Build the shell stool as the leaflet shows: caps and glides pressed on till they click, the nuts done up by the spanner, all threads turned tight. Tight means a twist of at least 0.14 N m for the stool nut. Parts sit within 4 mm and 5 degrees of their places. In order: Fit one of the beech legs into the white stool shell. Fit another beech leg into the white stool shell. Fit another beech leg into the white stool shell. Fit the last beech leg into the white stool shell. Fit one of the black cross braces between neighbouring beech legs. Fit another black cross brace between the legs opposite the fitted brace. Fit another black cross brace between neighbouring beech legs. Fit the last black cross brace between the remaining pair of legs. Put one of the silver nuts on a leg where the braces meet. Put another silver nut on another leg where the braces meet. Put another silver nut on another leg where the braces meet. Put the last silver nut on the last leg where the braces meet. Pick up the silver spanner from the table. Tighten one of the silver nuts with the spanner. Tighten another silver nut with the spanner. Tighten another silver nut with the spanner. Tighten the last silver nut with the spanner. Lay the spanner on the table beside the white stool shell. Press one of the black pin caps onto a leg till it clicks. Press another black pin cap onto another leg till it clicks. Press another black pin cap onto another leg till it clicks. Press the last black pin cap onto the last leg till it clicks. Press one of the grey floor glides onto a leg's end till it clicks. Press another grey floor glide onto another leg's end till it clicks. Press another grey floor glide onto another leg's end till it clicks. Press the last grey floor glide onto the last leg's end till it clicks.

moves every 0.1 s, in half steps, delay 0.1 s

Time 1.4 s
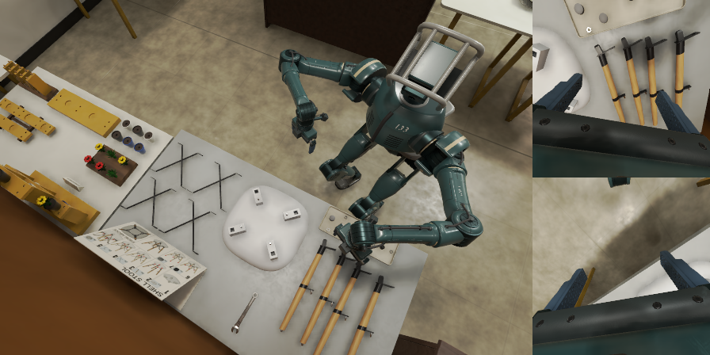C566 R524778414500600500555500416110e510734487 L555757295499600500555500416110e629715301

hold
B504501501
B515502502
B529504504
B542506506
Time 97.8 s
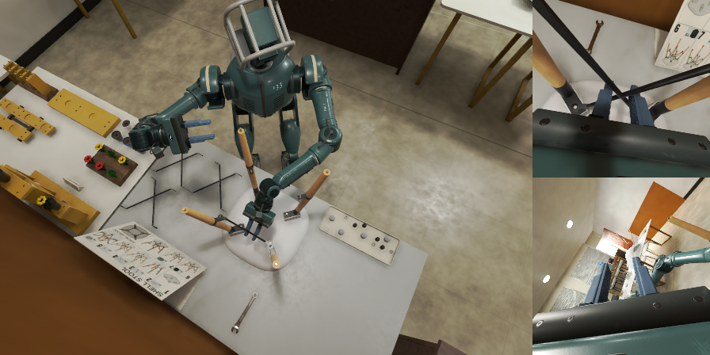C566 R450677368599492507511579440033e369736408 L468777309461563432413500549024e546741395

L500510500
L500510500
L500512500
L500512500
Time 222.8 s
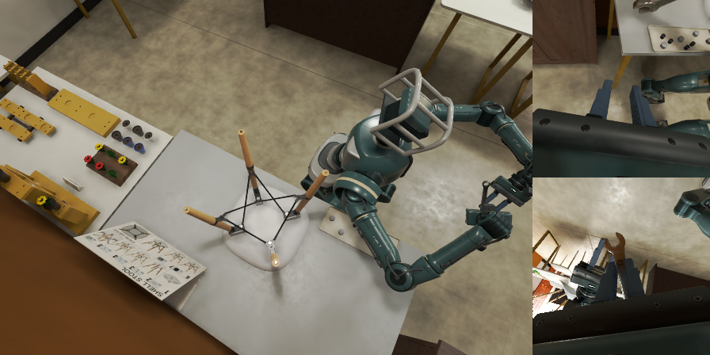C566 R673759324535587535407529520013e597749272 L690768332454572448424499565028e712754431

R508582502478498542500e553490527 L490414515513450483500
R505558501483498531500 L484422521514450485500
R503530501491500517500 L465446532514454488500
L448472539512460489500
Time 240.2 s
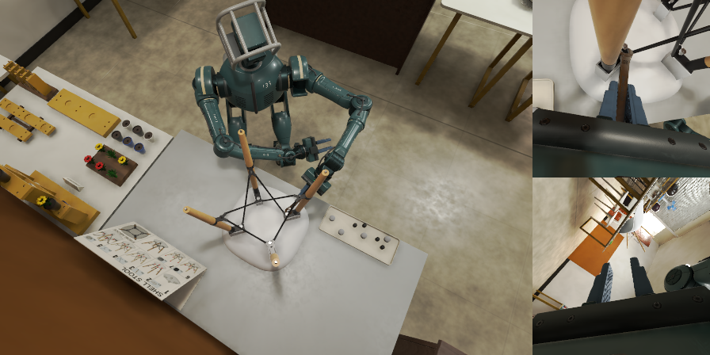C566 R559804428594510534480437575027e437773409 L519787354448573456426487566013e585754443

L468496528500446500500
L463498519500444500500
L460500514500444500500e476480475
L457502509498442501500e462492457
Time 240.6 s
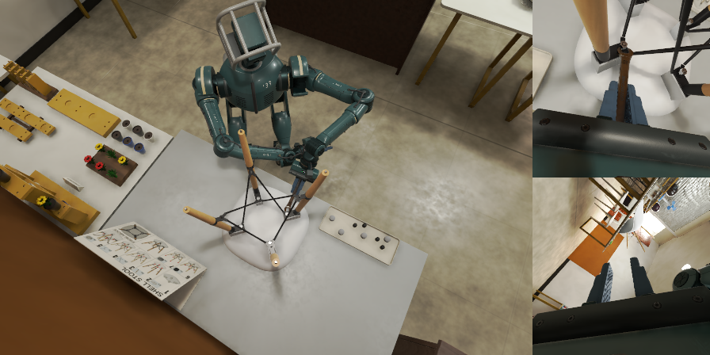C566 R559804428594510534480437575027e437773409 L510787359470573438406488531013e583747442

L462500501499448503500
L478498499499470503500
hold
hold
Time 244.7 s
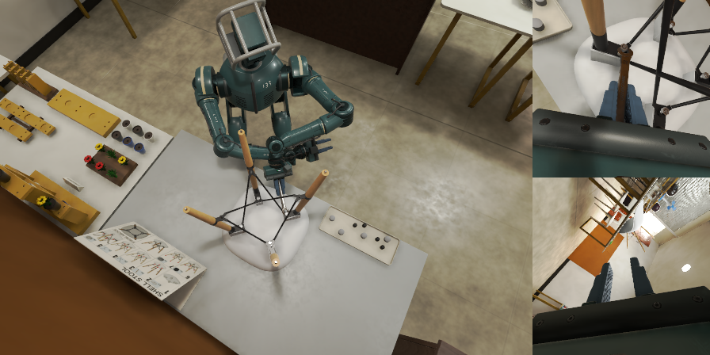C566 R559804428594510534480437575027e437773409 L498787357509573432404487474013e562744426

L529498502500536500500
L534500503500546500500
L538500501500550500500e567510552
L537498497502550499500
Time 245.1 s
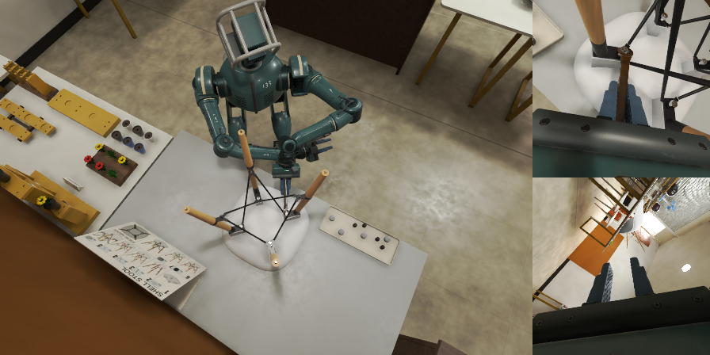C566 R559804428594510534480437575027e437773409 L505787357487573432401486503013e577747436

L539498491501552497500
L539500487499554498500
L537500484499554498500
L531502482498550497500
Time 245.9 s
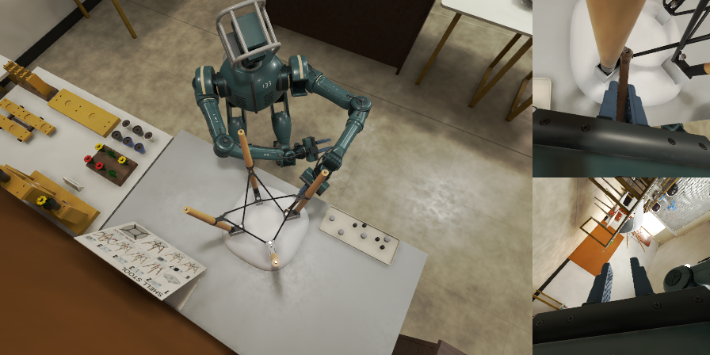C566 R559804428594510534480437575027e437773409 L519787351443572461433486573013e582757439

hold
hold
L502498508500496500500
L502498520500490500500
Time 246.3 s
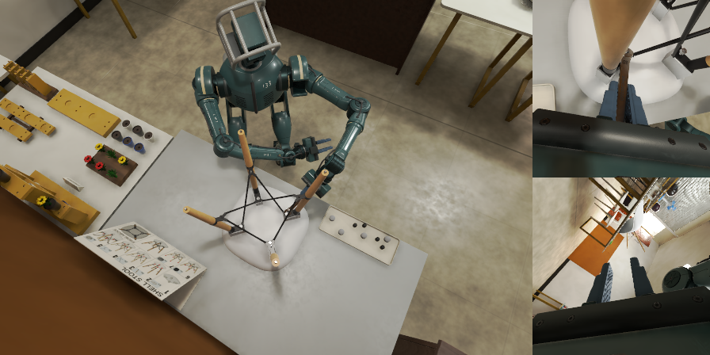C566 R559804428594510534480437575027e437773409 L519788351443573461433487573013e583757440

L492496526500472500500
L473496529500452500500
L463496528500444500500
L460498523500442500500
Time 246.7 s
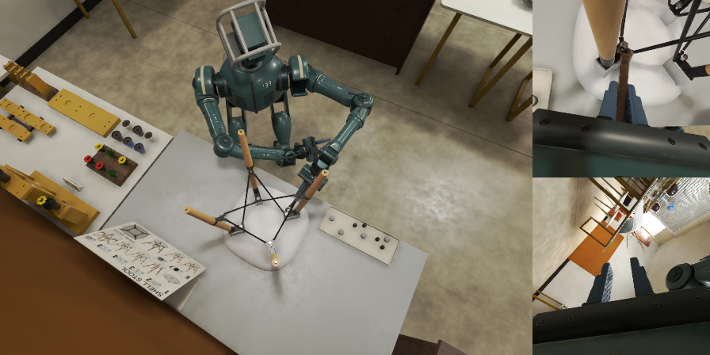C566 R559804428594510534480437575027e437773409 L515787357456573448416488554013e586752444

L460500514500442500500e470484469
L457502506500442500500
L463502500499450503500
L479500500498472501500
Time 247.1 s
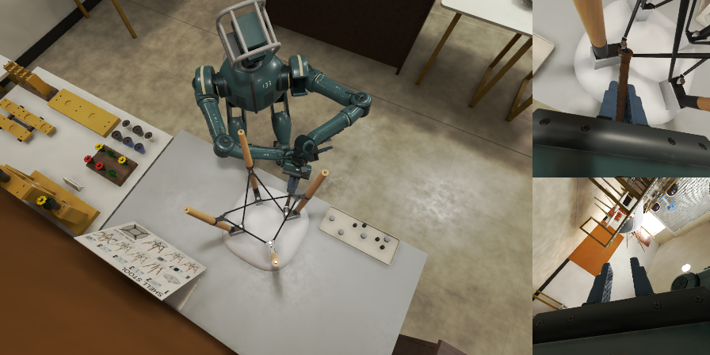C566 R559804428594510534480437575027e437773409 L506787360481573434402487514013e578748436

L496500500
hold
L502500499501500502500
hold
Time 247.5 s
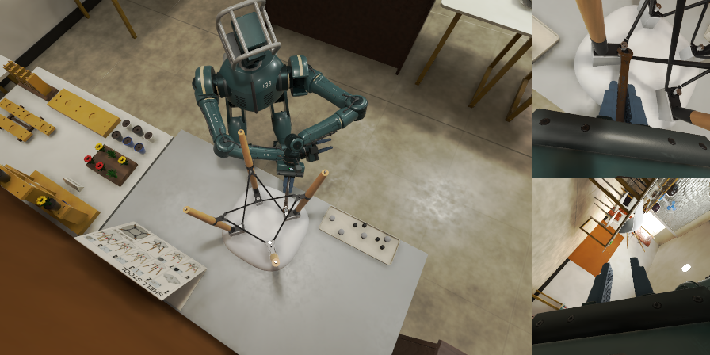C566 R559804428594510534480437575027e437773409 L505787360486572432401487507013e577748435

hold
L491500501500492500500
L483498498502482499500
L475496496502472499500
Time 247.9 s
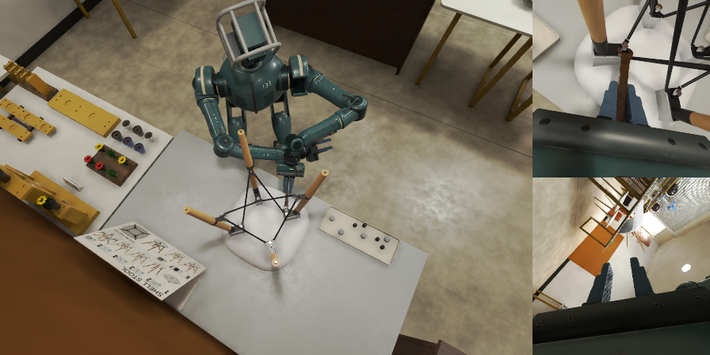C566 R559804428594510534480437575027e437773409 L504787360488573432401486503013e574747433

L475498493500466500500
L477500492497468499500
L484502493497476499500
L491500492500484500500
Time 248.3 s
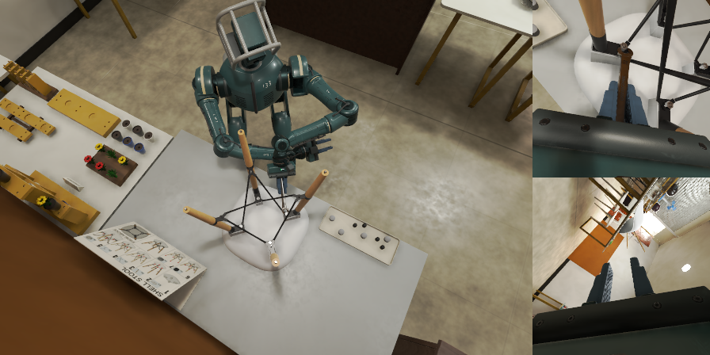C566 R559804428594510534480437575027e437773409 L499787358505573431403487479013e563746426

L500500493
L508500498500506500500
L519498501500520500500
L529496502501534502500
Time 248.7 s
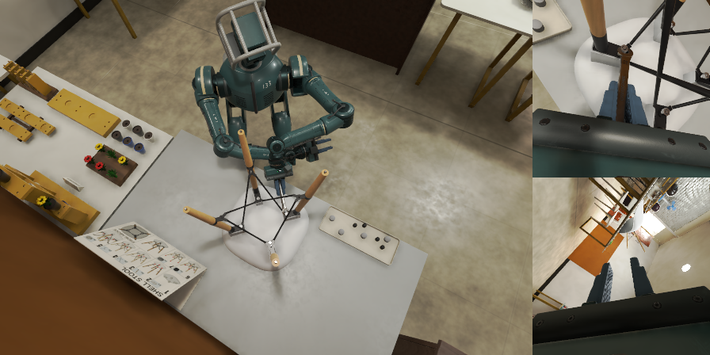C566 R559804428594510534480437575027e437773409 L499787357505573432403487478013e565746427

L536498502500544500500e565508545
L538500501500548500500e564506551
L539500496502550499500
L539500491499552498500
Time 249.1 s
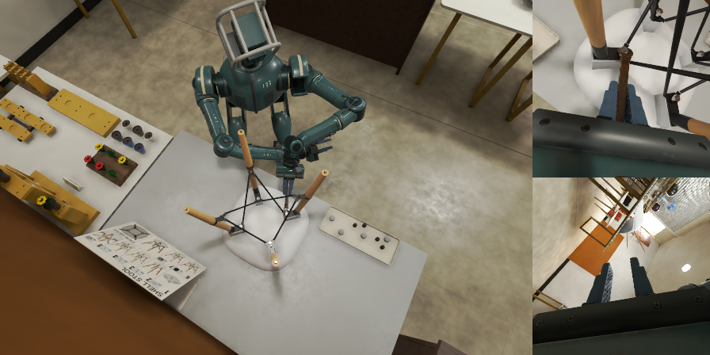C566 R559804428594510534480437575027e437773409 L507787357480573435402485514013e580749438

L537500488498552497500
L533502486498550497500
L531502482498550497500
L529502479499550498500
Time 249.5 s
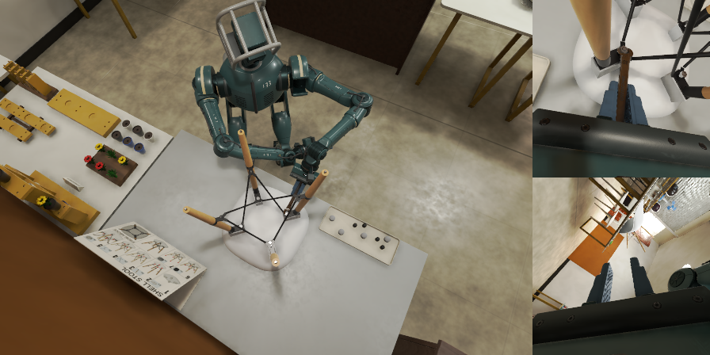C566 R559804428594510534480437575027e437773409 L515787355455573448416485552013e584754442

L524504482497544499500
L516502495496524498500
L507500512498502497500
L492496526499474498500
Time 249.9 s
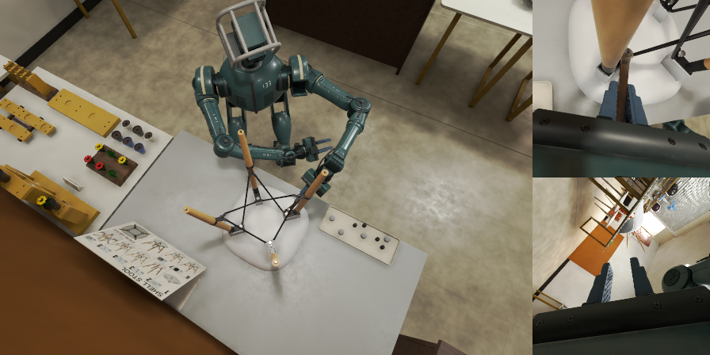C566 R559804428594510534480437575027e437773409 L519787352444573460432487572013e584757441

L475496528501452497500
L464494525501444497500
L461496520500444500500
L459502517499442503500e475492473
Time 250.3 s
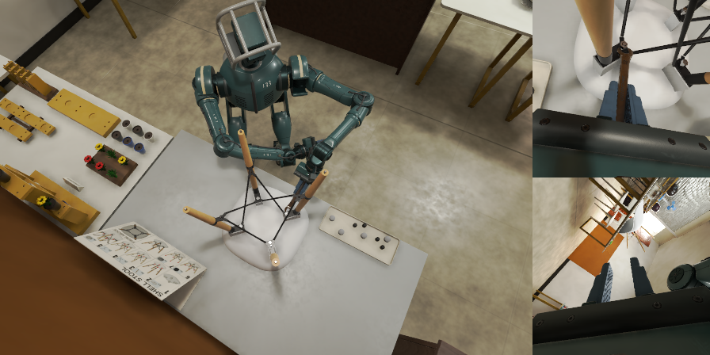C566 R559804428594510534480437575027e437773409 L513787358462573444411488544013e585750443

L458504508498442501500
L463502500498450501500
L480498498498472501500
hold
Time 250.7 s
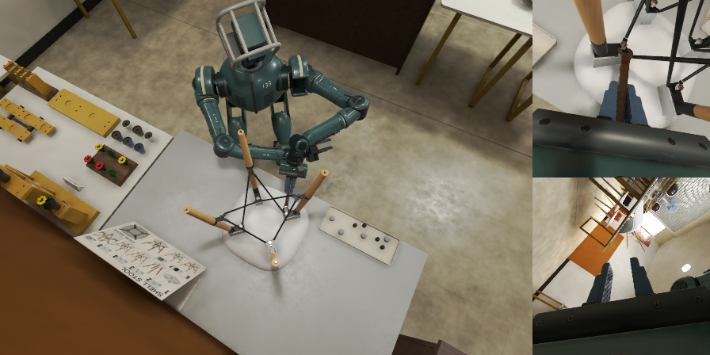C566 R559804428594510534480437575027e437773409 L505787360485572433401487508013e577750435

hold
hold
L488498500502488499500
L477500500502474499500
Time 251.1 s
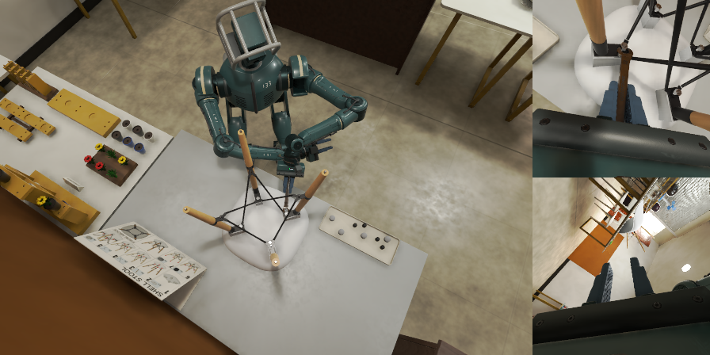C566 R559804428594510534480437575027e437773409 L505787360486573433401487506013e575749434

L473500497500468500500
L475498493500466500500
L477498492500468500500
L483500491500474500500
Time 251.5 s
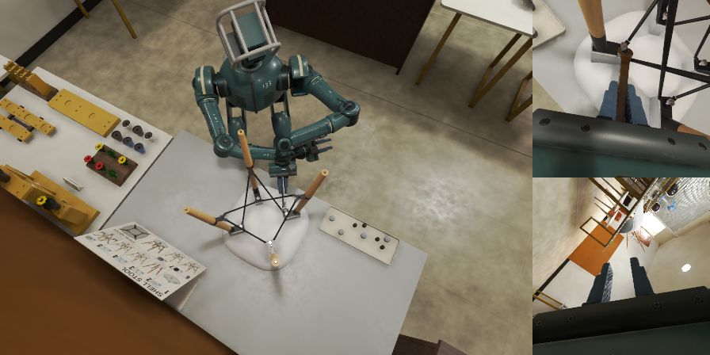C566 R559804428594510534480437575027e437773409 L499787359503573432403487481013e564747426

L492500491500484500500
L500500493500494500500
L508502498498506501500
L517502502498520501500
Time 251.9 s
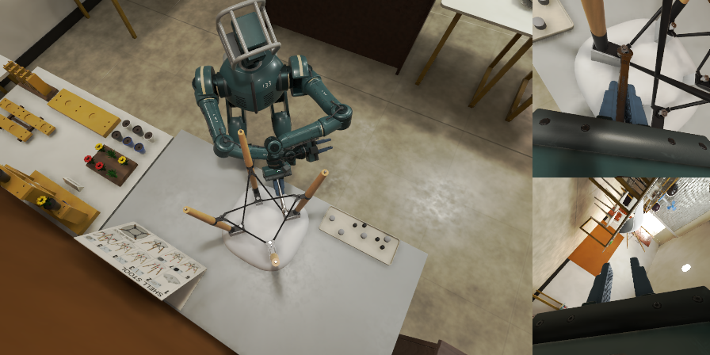C566 R559804428594510534480437575027e437773409 L498787357510573433405487472013e561747425

L528498505500534500500
L537498504500546500500e569502548
L539498500500550500500e570506554
L539496496501552497500
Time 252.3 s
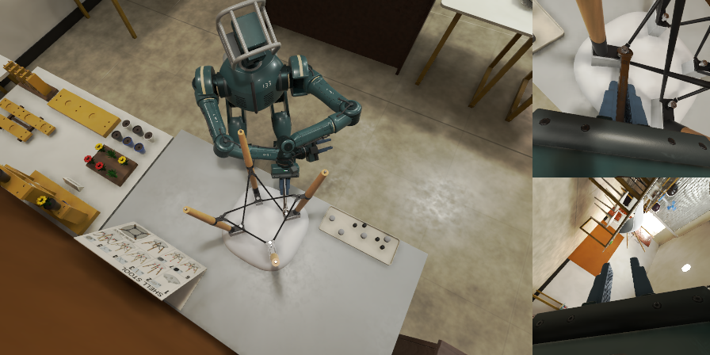C566 R559804428594510534480437575027e437773409 L504787358488573433401486502013e576749435

L539498491501552497500
L540498489499554498500
L538500485497554499500
L534502483497552499500
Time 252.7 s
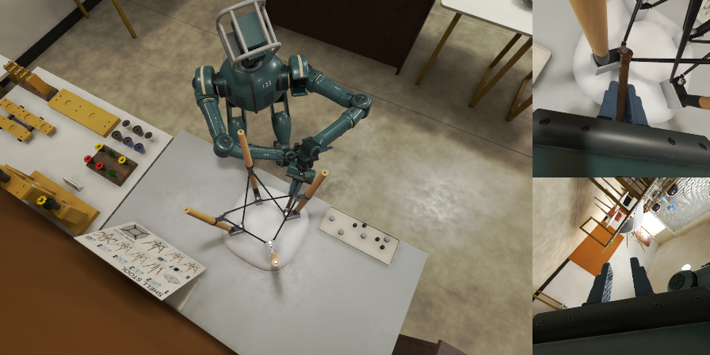C566 R559804428594510534480437575027e437773409 L513787356461573444411485543013e584754442

L530504480496550498500
L526504481496546498500
L516500495498526497500
L507500512498502497500
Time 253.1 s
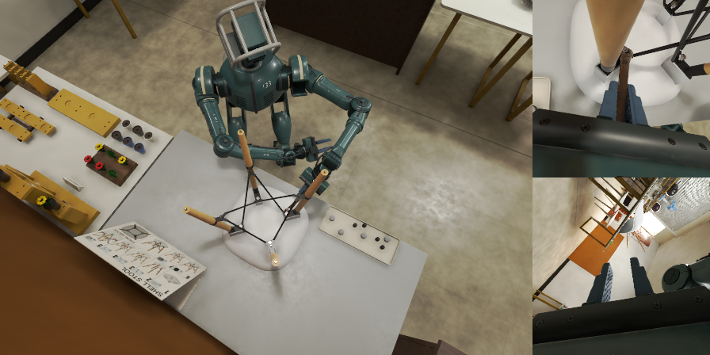C566 R559804428594510534480437575027e437773409 L519787352443572461432485572013e583759440

L491498524499474498500
L475496528502452499500
L463494528501442497500
L459496521499442498500
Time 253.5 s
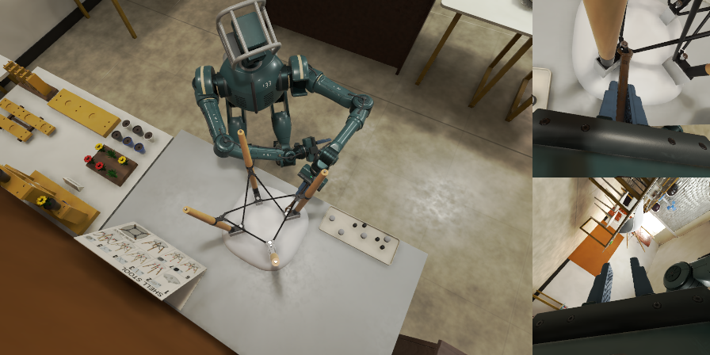C566 R559804428594510534480437575027e437773409 L516787357456573449417487554013e586754444

L455500514500440500500e473490469
L456502507501440502500
L466502501498452501500
L483498498498474501500
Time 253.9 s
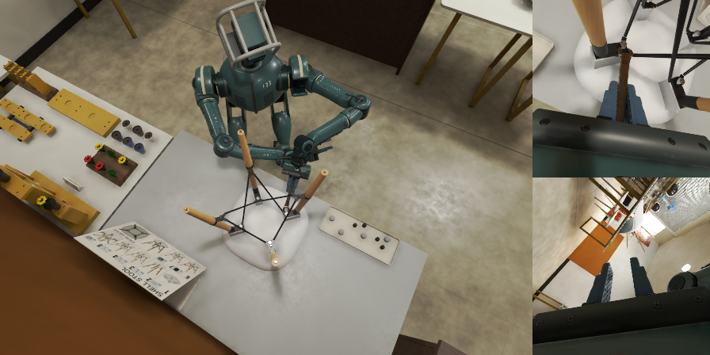C566 R559804428594510534480437575027e437773409 L506787360481573435402487514013e578751436

hold
hold
L500500500
L496502500500496500500
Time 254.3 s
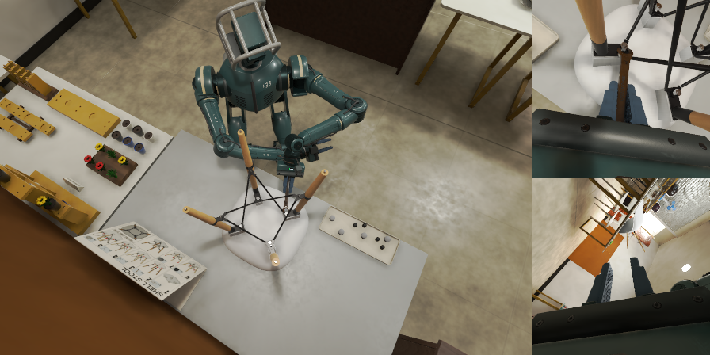C566 R559804428594510534480437575027e437773409 L505787360485573433401487507013e577751435

L484502500500484500500
L476500498499474498500
L472498495499466498500
L475500493500466500500
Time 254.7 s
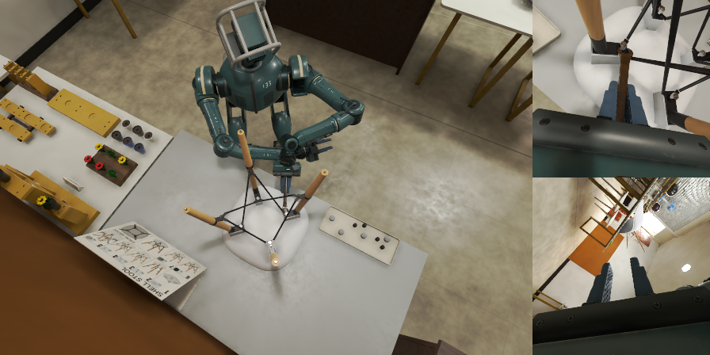C566 R559804428594510534480437575027e437773409 L501787359496573432401487492013e569749429

L480500493500472500500
L487502494498480501500
L495502491498488501500
L503500494500498500500
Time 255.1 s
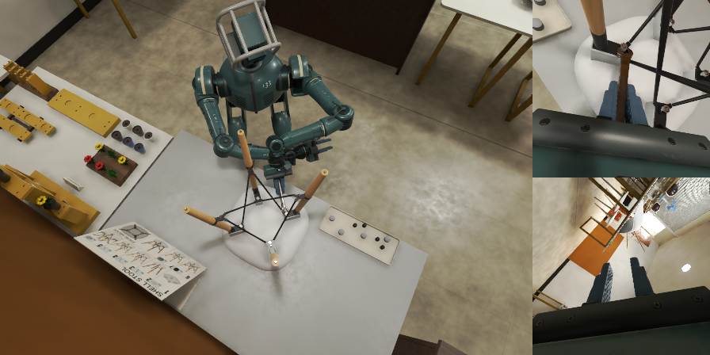C566 R559804428594510534480437575027e437773409 L497787358509573432405487473013e561749424

L512500497500512500500
L522498501500526500500
L533498504501540502500
L537498504500548500500e571506551
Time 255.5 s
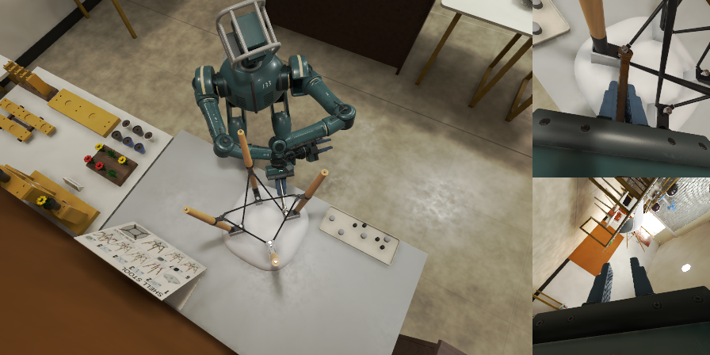C566 R559804428594510534480437575027e437773409 L501787357500573432402486486013e570751430

L538498499500550500500
L539498496499552498500
L539500491499552498500
L536500486499552498500
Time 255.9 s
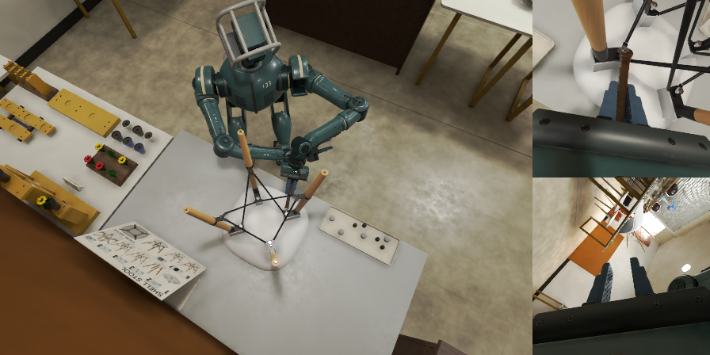C566 R559804428594510534480437575027e437773409 L509787357471573438405485527013e583754440

L534500483498554497500
L531502482498552497500
L529502479499550498500
L522504485497540499500
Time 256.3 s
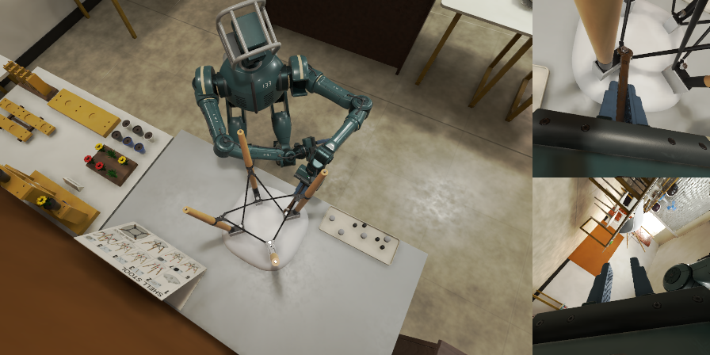C566 R559804428594510534480437575027e437773409 L517787353449573455424485563013e583759440

L513502502
L502500520498490497500
L484494528501464497500
L469496530501448497500
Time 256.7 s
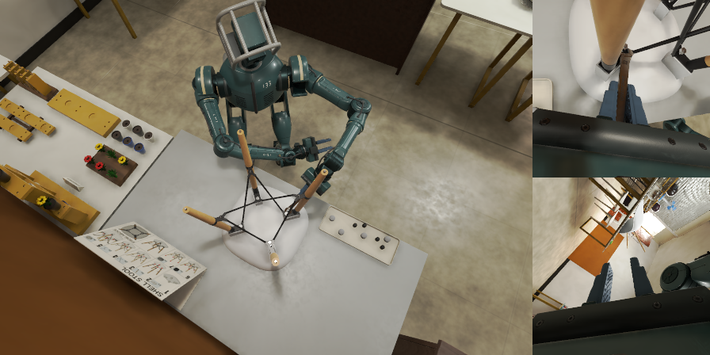C566 R559804428594510534480437575027e437773409 L519787355447573456427487567013e585758443

L461496525499442498500
L457498518500440500500e481484479
L456500512501440502500e466496462
L458502503498442501500
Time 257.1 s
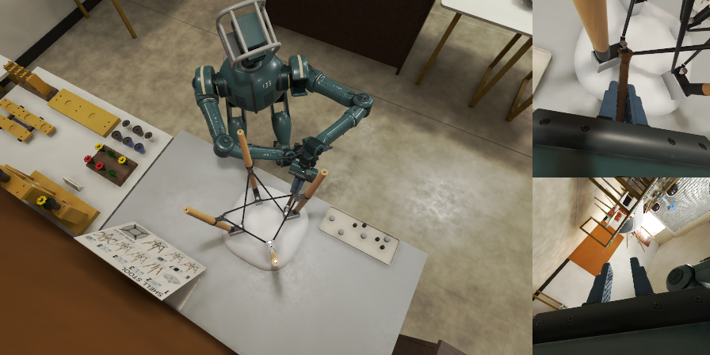C566 R559804428594510534480437575027e437773409 L510787360471573439405487530013e582754439

L472500500498460501500
hold
hold
hold
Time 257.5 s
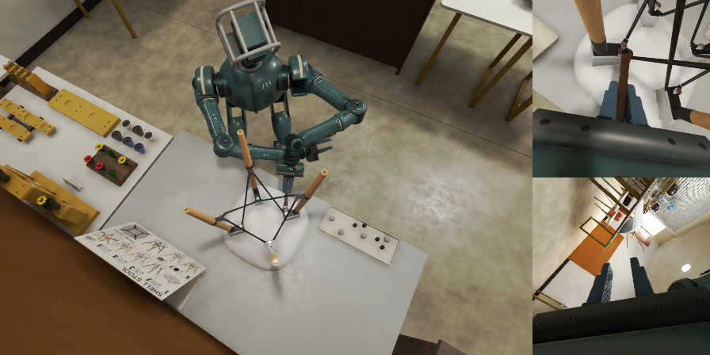C566 R559804428594510534480437575027e437773409 L505787360485573433401487507013e577753435

L487500498500488500500
L476502498499476498500
L473500497499470498500
L475498493500468500500
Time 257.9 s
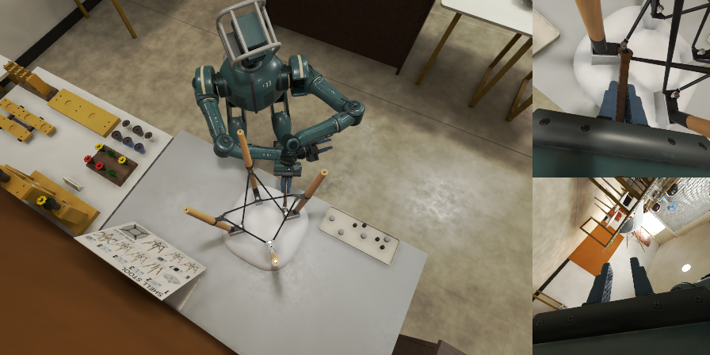C566 R559804428594510534480437575027e437773409 L502787360494573432401488495013e570752429

L477502492498470501500
L484502493498476501500
L493500492501486502500
L499498491501494502500
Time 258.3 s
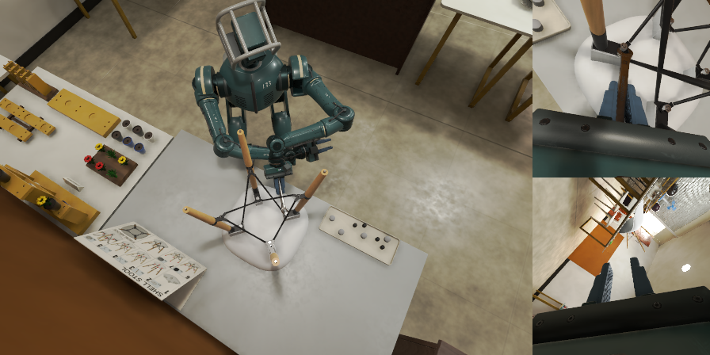C566 R559804428594510534480437575027e437773409 L498787358509573432404487474013e561751424

L509500495500506500500
L519500501500520500500
L525498504500534500500e560502537
L534498503500544500500e565504545
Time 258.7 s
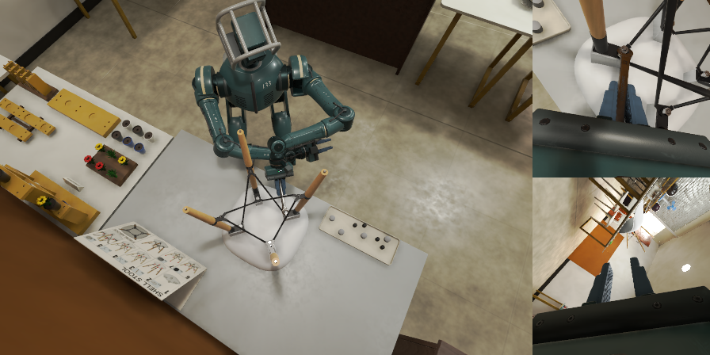C566 R559804428594510534480437575027e437773409 L500787357502573432402486483013e569752428

L538500501500550500500e567510552
L539500496500552500500
L537498492499552498500
L537498488498552497500
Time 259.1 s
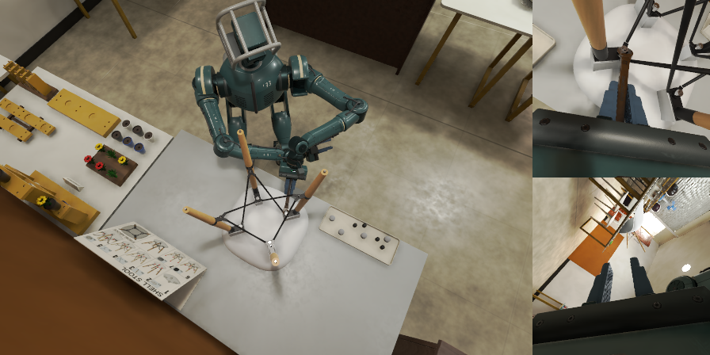C566 R559804428594510534480437575027e437773409 L508787357474573437404485523013e582755439

L535500485498554497500
L533500481499552498500
L530504480497550499500
L524504482496546498500
